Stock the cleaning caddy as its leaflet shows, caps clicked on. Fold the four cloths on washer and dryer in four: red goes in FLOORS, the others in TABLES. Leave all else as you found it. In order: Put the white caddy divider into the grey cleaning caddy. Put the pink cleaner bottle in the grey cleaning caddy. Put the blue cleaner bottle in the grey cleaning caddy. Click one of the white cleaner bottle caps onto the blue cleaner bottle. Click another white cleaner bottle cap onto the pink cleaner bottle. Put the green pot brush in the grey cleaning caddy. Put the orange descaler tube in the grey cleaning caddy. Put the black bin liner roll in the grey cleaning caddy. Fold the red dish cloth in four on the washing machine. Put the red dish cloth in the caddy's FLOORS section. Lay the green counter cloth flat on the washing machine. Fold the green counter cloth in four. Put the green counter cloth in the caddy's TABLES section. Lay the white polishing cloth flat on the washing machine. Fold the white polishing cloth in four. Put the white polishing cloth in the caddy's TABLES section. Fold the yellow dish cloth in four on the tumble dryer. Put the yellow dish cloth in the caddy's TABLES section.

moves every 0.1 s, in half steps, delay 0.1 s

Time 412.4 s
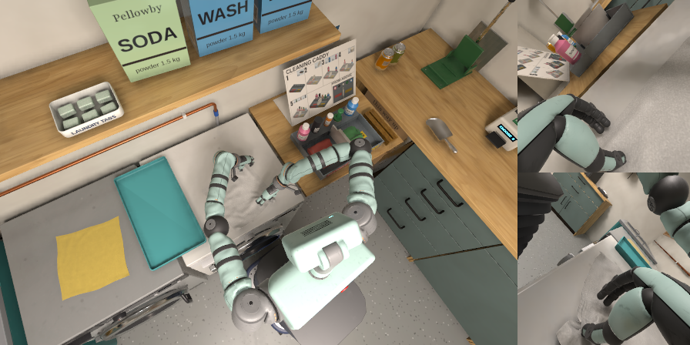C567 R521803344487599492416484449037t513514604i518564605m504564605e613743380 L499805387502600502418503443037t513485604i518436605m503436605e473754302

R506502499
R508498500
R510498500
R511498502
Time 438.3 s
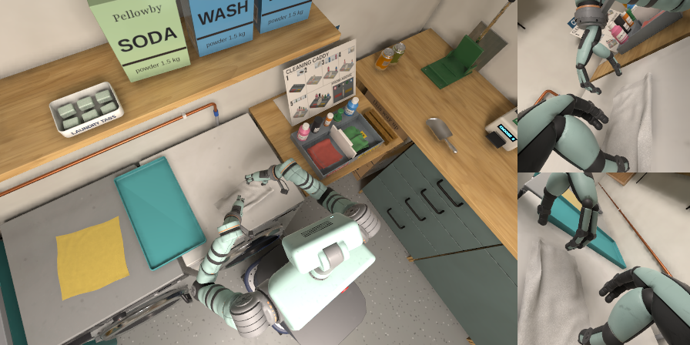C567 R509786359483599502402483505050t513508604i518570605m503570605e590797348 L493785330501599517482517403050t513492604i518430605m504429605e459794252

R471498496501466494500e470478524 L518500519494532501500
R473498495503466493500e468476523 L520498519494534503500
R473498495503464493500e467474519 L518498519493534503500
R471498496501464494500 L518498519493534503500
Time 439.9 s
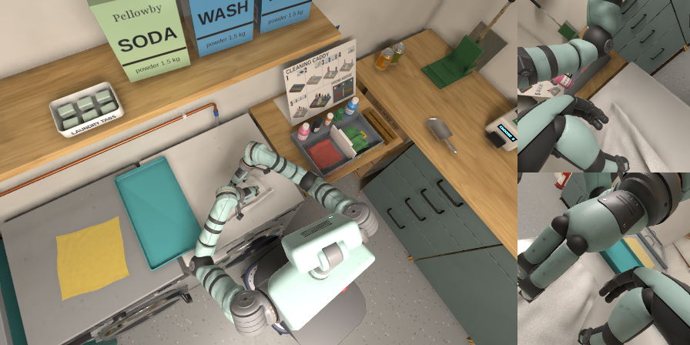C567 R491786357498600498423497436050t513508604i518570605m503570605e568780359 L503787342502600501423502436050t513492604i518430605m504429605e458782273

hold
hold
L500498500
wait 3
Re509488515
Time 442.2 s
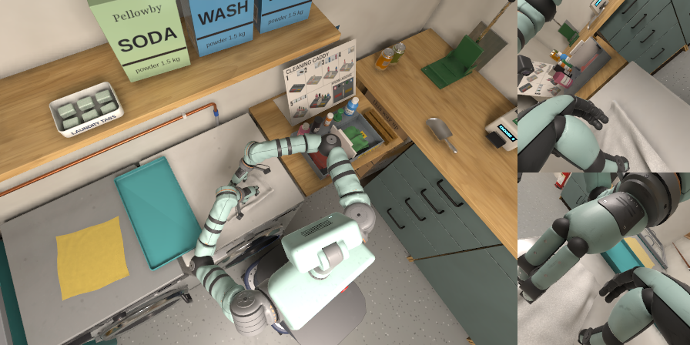C567 R491787357498600498423497437050t513508604i518570605m503570605e581736380 L503787342502600501423502436050t513492604i518430605m504429605e458782273

L502496498e438432494
Le433414493
Le440408495
Le451404497
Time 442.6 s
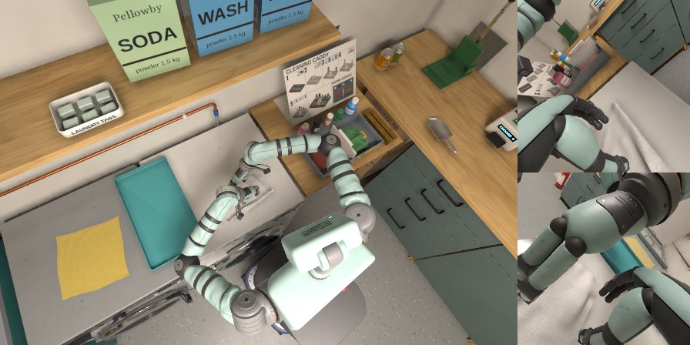C567 R491786357498600498423497437050t513508604i518570605m503570605e581736380 L504787342502600501423502436050t513492604i518430605m504429605e447769272

Le462402501
Le472400503
L500496498500500500500e483408505
L500496498e493440505
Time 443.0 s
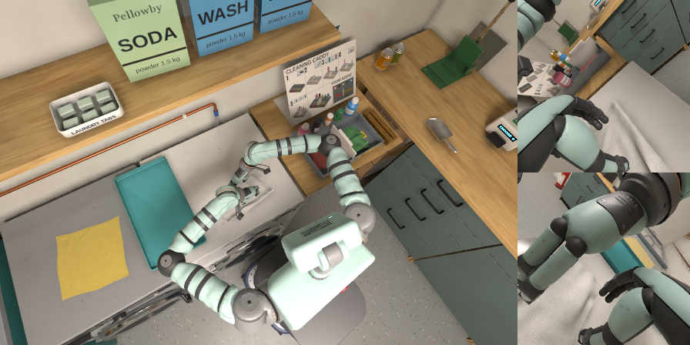C567 R491786357498600498423497437050t513508604i518570605m503570605e581736380 L503787342502600501423502436050t513492604i518430605m504429605e438748272

hold
hold
hold
R502518500 L502516498500502500500
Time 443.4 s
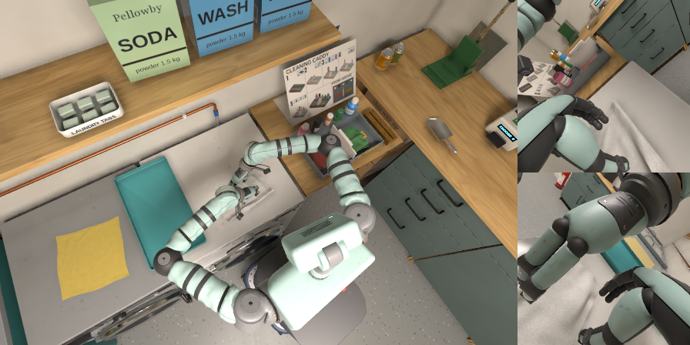C567 R491787357498600498423497437050t513508604i518570605m503570605e580736380 L503787342502600501423502436050t513492604i518430605m504429605e437740272

R506538499502502500500 L504538497500504500500
R506546499502504500500 L502546498
R506544499502504500500 L502542498502502500500
R504536499 L504536497502502500500
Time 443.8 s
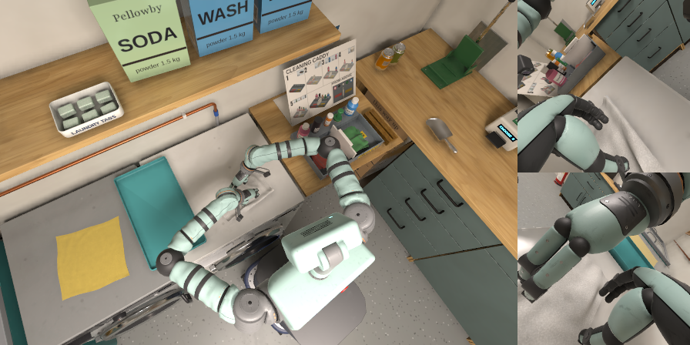C567 R492795357498600499422498438050t513508604i518570605m503570605e581740380 L503795342502600501422502438050t513492604i518430605m504429605e438745272

R502528498 L502528498
R502524498 L502524498
R502522498500500500500 L502522498
R502518500 L502516500
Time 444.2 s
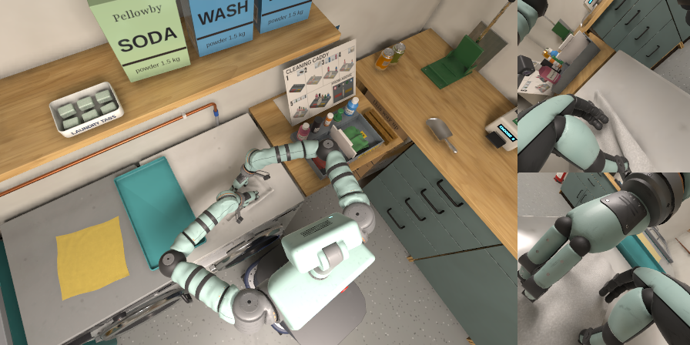C567 R492802357498600499421498438050t513508604i518570605m503570605e581745379 L504802342502600502421503439050t513492604i518430605m504429605e439750271

R502512500 L502512500
R502508498 L502508498
R502506498 L502506498
L502504498
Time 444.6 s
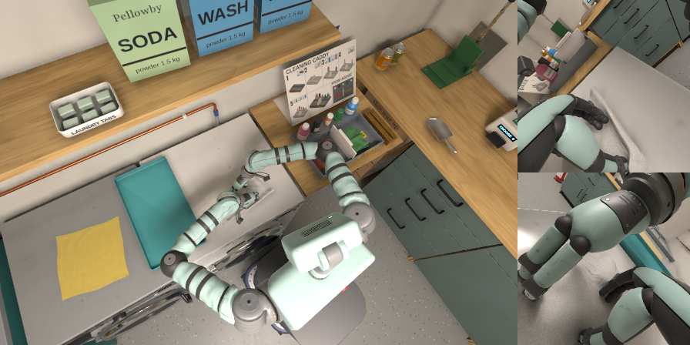C567 R492805357498600499421498438050t513508604i518570605m503570605e581747379 L504805342502600502421503439050t512492604i518430605m504429605e439752271

L500502498
hold
hold
Rt501504500i500497500m500497500 Lt501496500i500504500m500503500
Rt500506500i500494500m500495500 Lt500494500i500506500m500505500
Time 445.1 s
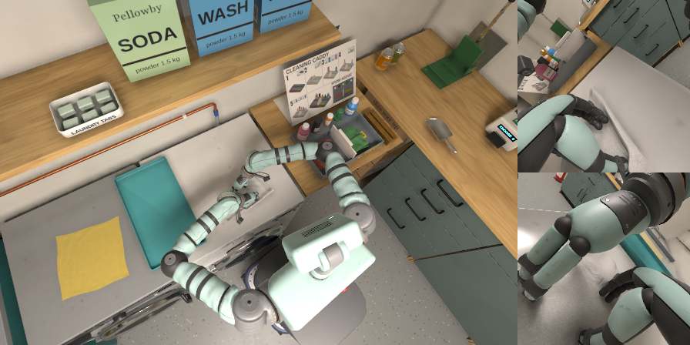C567 R492805357498600499421498438050t512508604i518570605m503570605e581747379 L504805342502600502421502439050t512492604i518430605m504429605e439752272

Lm500505500
Rt500505500i500495500m500495500 Li500505500m500505500
Rt500505500i500495500m500495500 Lt500495500i500505500m500505500
Rm500495500 Lm500505500
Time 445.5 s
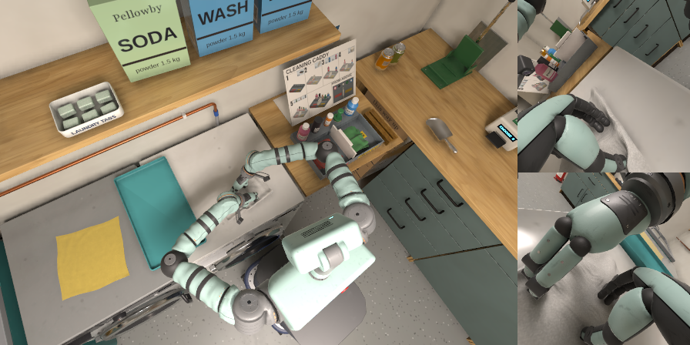C567 R492805357499600499421499438041t512512604i517564605m503565605e581747379 L504805342502600502421502439041t512489604i518436605m504435605e439752272

Rt500504500i500496500m500495500 Lt500495500i500504500m500505500
Rt501504500i500496500m500495500 Li500504500m500505500
Rt501504500i500496500m500495500 Lt501495500i500504500m500505500
Rt500505500i500496500m500495500 Lt501495500i500504500m500505500
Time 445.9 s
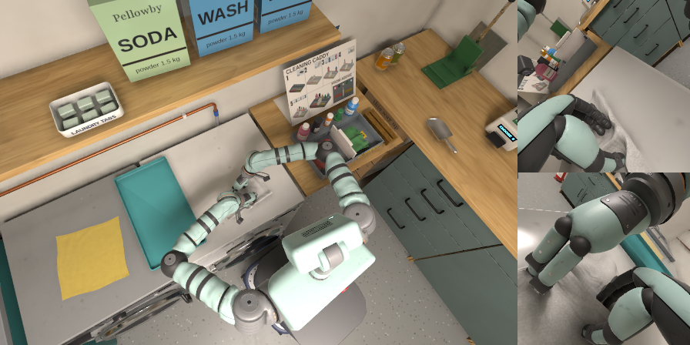C567 R492805357499600499421499438032t512515604i517559605m503559605e581747379 L504805342502600502421502439033t512487604i518441605m504441605e439752272

Ri500496500m500495500 Lt501495500i500504500m500506500
Rt500505500i500496500m500495500 Lt500495500i500504500m500506500
Rt500505500i500496500m500495500 Lt500495500i500504500m500506499
Ri500496500m500495500 Lt500495500i500504500m500506499
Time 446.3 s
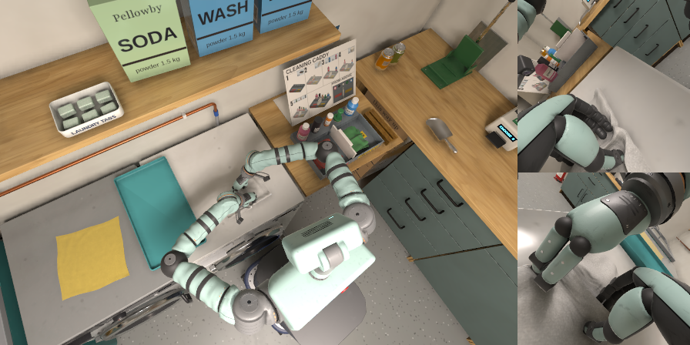C567 R492805357499600499421499438023t512518604i517554605m503554605e581747379 L504805342502600502421502439024t512483604i518446605m504447606e439752272

Rt500505500i500496500m500495500 Lt500495500i500504500m500505500
Rt500505500i500496500m500495500 Lt501494500i500504500m500504500
Rt501505500i500495500m500495500 Lt501494500i500504500m500504500
Rt501505500i500495500m500495500 Lt501494500i500504500m500505500
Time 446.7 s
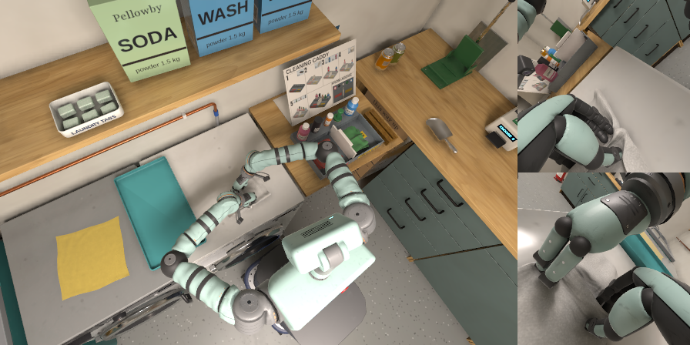C567 R492805357499600499421499438014t512522605i517550605m503548605e581747379 L504805342502600502421502439015t512479605i518451605m504453605e439752272

Rt500506500i500495500m500495500 Lt500494500i500505500m500505500
Rt500506500i500495500m500495500 Lt500494500i500505500m500505500
Rt500506500i500495500m500495500 Lt500493500i500505500m500505500
Rt500507500i500494499m500494500 Lt500492499i500506499m500505499
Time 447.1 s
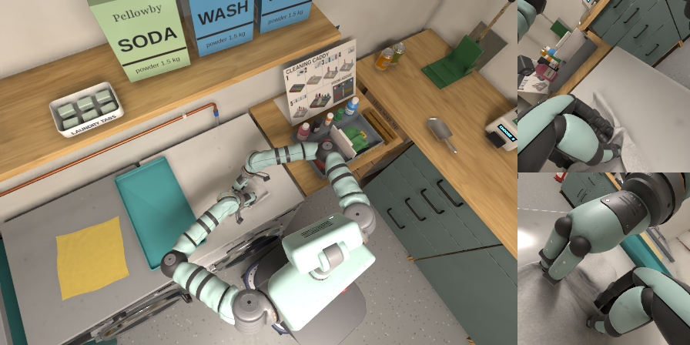C567 R492805357498600499421498438006t512526605i517545606m503544606e581747379 L504805342502600502421503439007t512476605i518455606m504457606e439752272

Rt500503499i500494498 Lt501497499i500506498
R500504500t501509497m501497498 Lt501493499i499504499m500503499
Rt501515496i499492497m501495497 Lt501488497i499505498m500504498
Rt501517495i499492497 Lt502485496i499507498m500505498
Rt501516496
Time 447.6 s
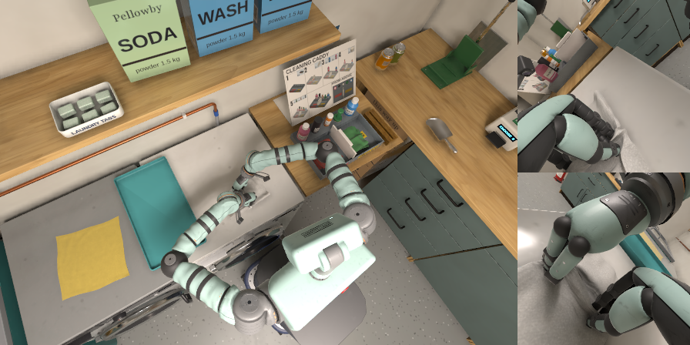C567 R492805357498600499421498438003t513526605i518542605m503541606e580747379 L504805342502600502421503439002t512473605i518458605m503459606e439752272

Lt502487496
Lt502486496i499506497m501506497
hold
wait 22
R500494498 L499494496
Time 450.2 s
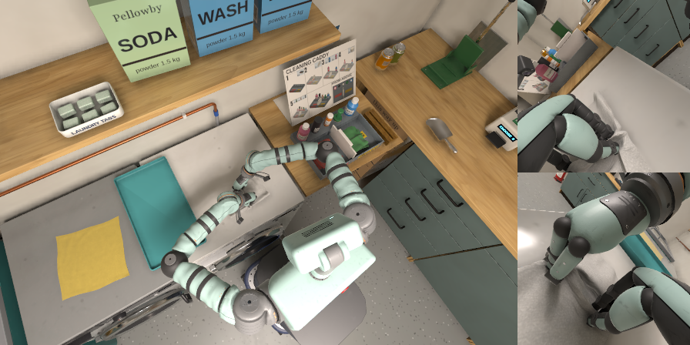C567 R492805357498600499421498438002t513528606i518542605m503541606e580747379 L504805342502600502421503439000t512472605i518460605m503459606e439752272

R500486498 L499486496
R500480500 L500480498
R502476498 L502476498
R504476497 L504476497
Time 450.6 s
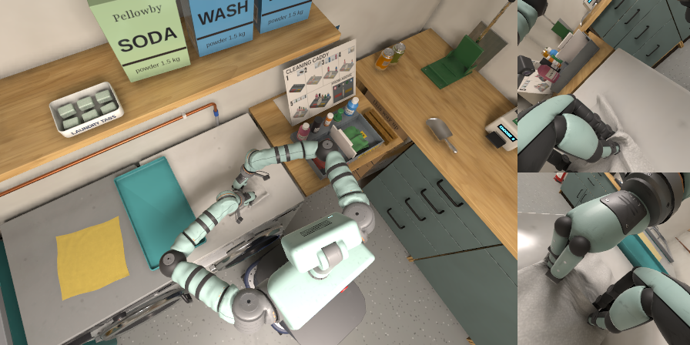C567 R492802358499600499421498438000t513529605i518542606m503541606e581746379 L503802342502600502421503439000t512472605i518461604m503459606e439751271

R504474497 L504474497
R502466498 L502466498
R500458498e496472503 L502458498
R500454498 L500456498
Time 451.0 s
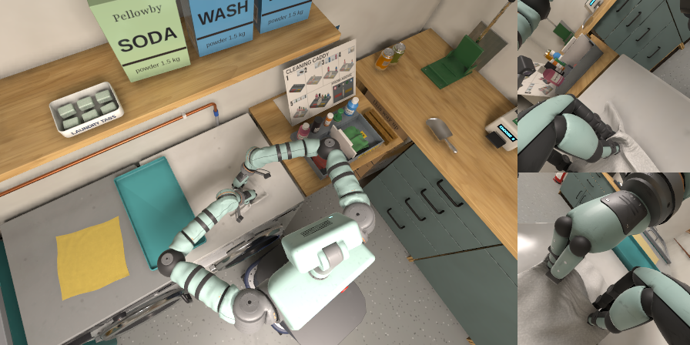C567 R492796357498600499421498438000t513529605i518542606m503541606e581742380 L504796342502600502421503439000t512472605i518461604m503459606e438747272

R502452500 L502454498
R502454500 L502452498
R502454498 L502454498
R502452498 L502454498
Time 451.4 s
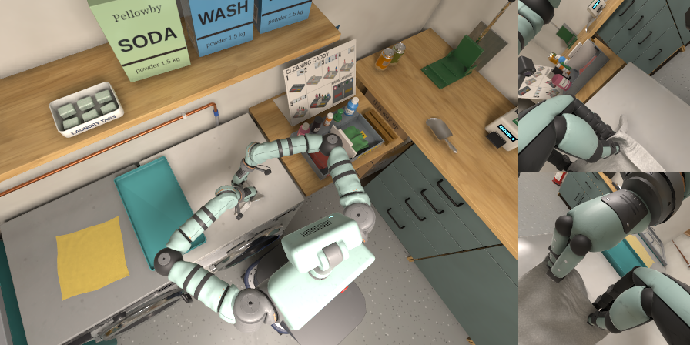C567 R492786357498600499421498438000t513529605i518542606m503541606e582736380 L504786342502600502421503439000t512472605i518461604m503459606e437741272

R502454498 L502454500
R500454498 L502454498
R500454498 L502454498
R502452498m500495498 L502454498
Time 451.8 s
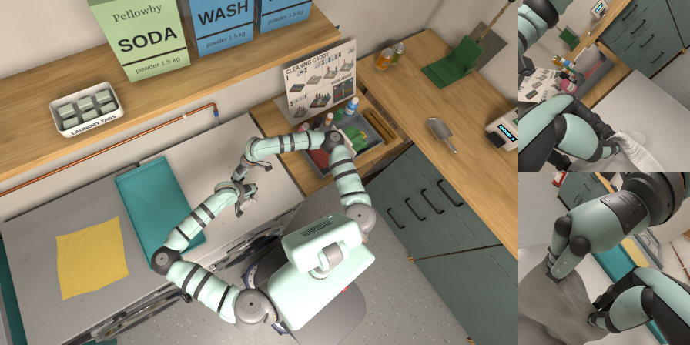C567 R492776357498600499421498438000t513529605i518542606m503541606e582731380 L504776342502600502421503439000t512472605i518461605m503459606e437735272

R502456500 L502456498
R502472500 L502472498
hold
hold
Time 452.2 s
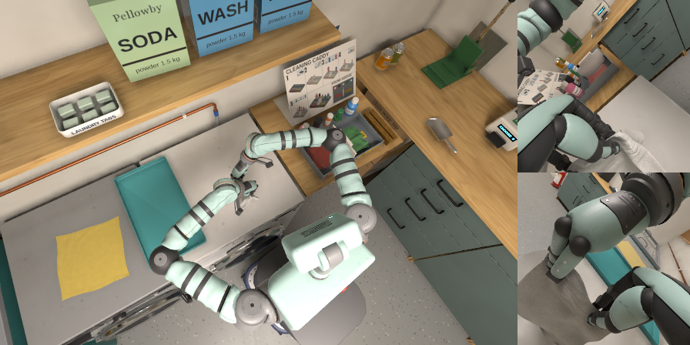C567 R492769357498600499421498438000t513529605i518542606m503540606e582726380 L504769342502600502421503439000t512472605i518461605m503459606e437730273

hold
hold
L502496498
hold
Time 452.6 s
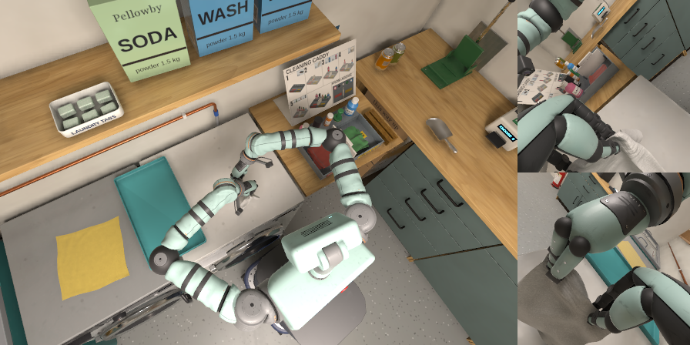C567 R492769357498600499421498438000t513529605i518542606m503540606e582726380 L504769342502600502421503439000t512472605i518460605m503459606e437730273

hold
hold
hold
L502498498
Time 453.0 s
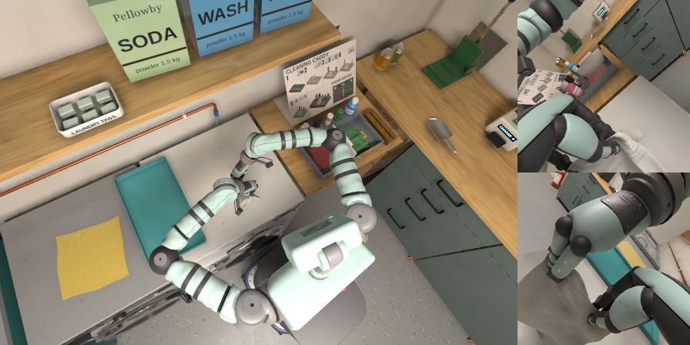C567 R492769357498600499421498438000t513529605i518542606m503540606e582726380 L504769342502600502421503439000t512472605i518460605m503459606e437730273

hold
hold
hold
hold
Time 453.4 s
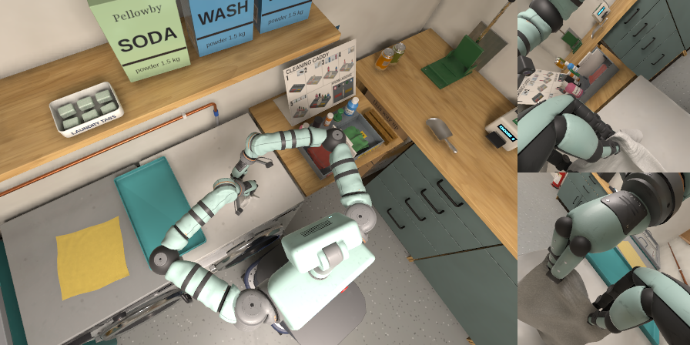C567 R492769357498600499421498438000t513529605i518542606m503540606e582726380 L504769342502600502421503439000t512472605i518460605m503459606e437730273

hold
hold
R518480499500504500500 L518480499500504500500
R535462501500506500500 L537462501500506500500
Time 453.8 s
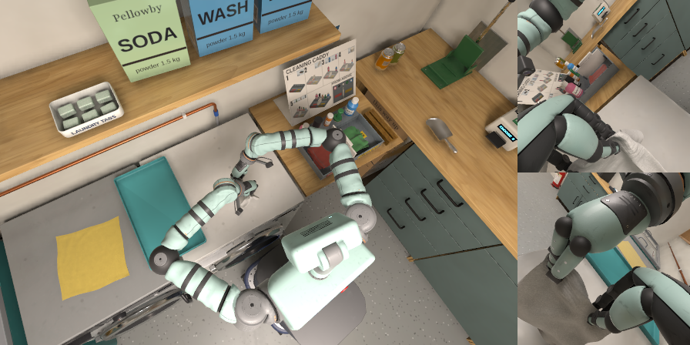C567 R492769357499600499421498439000t513529605i518542606m503540606e582726380 L504769342502600502421503439000t512472605i518460605m503459606e437730273

R543456502500508500500 L545456501500506500500
R543456502500508500500e539468501 L545458499500508500500
R541456502500506500500i499491497 L543458500500508500500
R539458501500506498500 L541456500500508500500
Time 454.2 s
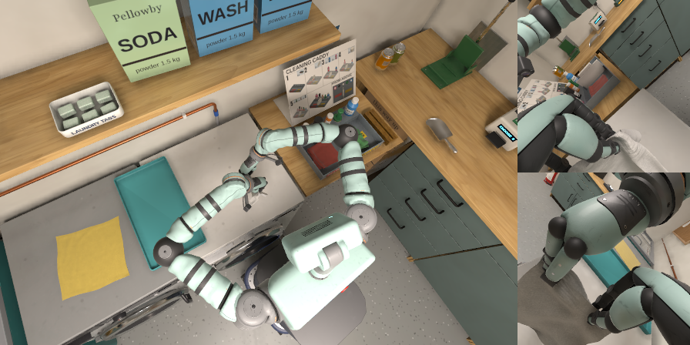C567 R501760358498600500418498443000t513529605i518542605m503540606e591720381 L513760343502600501417502444000t512472605i518460605m503459606e441724278

R539458501500508498500t501514496 L541456500500508500500
R543458502500506500500m501495498 L543460502500506500500
R554468508500504500500 L554468508
R564476514 L566476514
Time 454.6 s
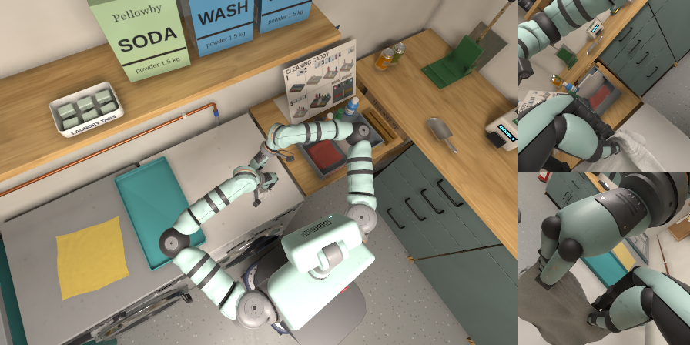C567 R511752359498600500415498448000t513529606i518541605m503539606e601715380 L523751344502600501415502448000t512472605i518460605m503459606e446718284

R569480519i498491496 L571482517
R571482519t501515495 L571482517
R569482517 L569480517
R569482517 L569480517
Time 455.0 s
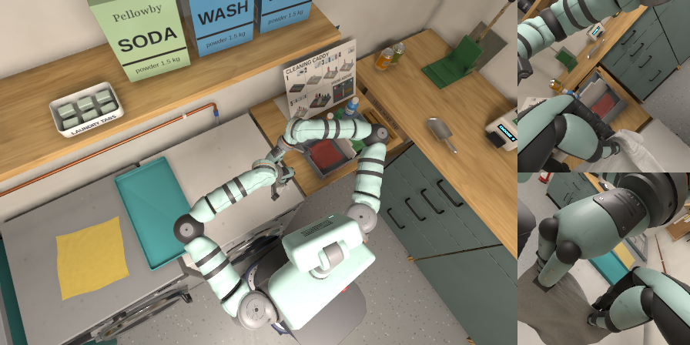C567 R526748363498600500414498448000t513529606i517542605m503539606e615713377 L538748348502600501415502448000t512472605i518460605m503459606e457713293

R569480517 L568482515
R564482516 L562484514
R539488511 L538488507
L512494500
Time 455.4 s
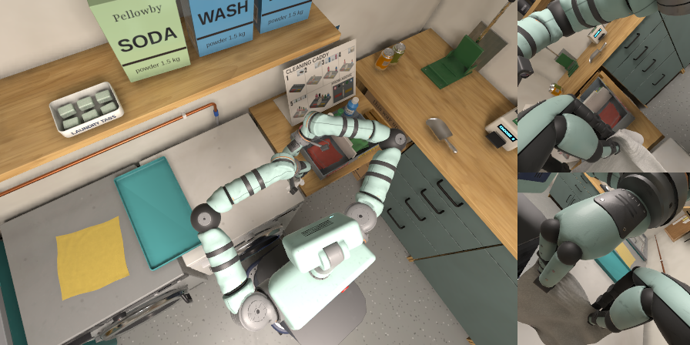C567 R540744367498600500414498448000t513530605i517542605m503539606e629712372 L552744352502600501415502448000t512472605i518460605m503459606e469710301

hold
hold
hold
B500497500
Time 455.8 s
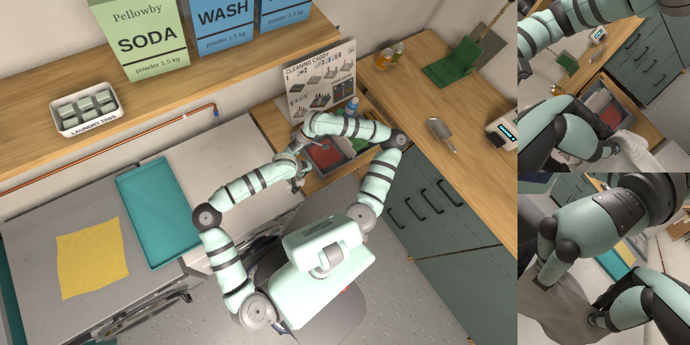C567 R540744368498600499415498448000t513530605i517542605m503539606e630712372 L552744352502600501415502448000t512472605i518460605m503459606e470709301

B500491500
B500482500
B500474500
B500466500
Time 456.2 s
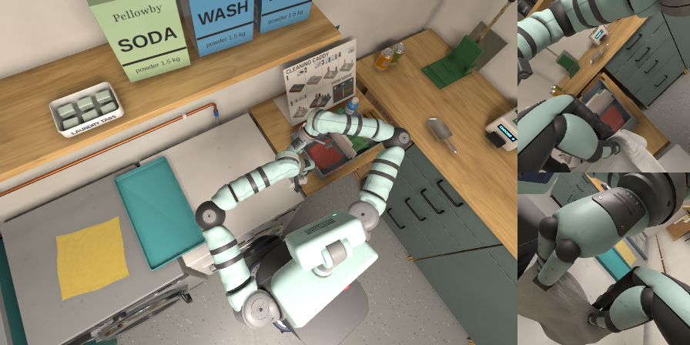C567 R544744370499600500415499448000t513530605i517542606m503539606e634712374 L556744355502600501415503448000t512472605i518460605m503459606e474709304

B500459500
B500452500
B500446500
B500442500
